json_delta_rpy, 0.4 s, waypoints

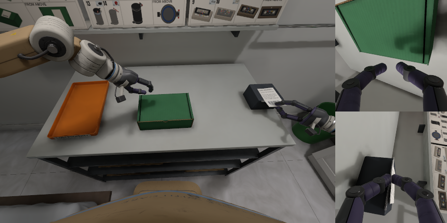R 457 -486 860, 67 72 -17, 12 12 99, 0, tips 0 -6 145, 0 6 146. L 482 85 927, 31 -50 -81, 13 86 -49, 14, tips 0 16 146, 0 -15 146. Base. Head 0 54. Camera 100 -2 1311, 59 0 -81, 0 -100 0

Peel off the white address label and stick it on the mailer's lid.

{"right": {"position": {"x": -43.7, "y": -0.1, "z": 31.2}, "rotation": {"roll": 0.1, "pitch": -0.1, "yaw": 0.1}, "thumb": {"thumb_x": 0.0, "thumb_y": 9.6, "thumb_z": -4.7}, "index": {"index_x": 0.0, "index_y": -14.9, "index_z": -7.2}}, "left": {"position": {"x": -0.6, "y": 0.0, "z": 0.4}, "thumb": {"thumb_x": 0.0, "thumb_y": 0.4, "thumb_z": 0.0}, "index": {"index_x": 0.0, "index_y": 0.6, "index_z": -0.1}}, "head": {"pan": 0.2, "tilt": 0.0}}
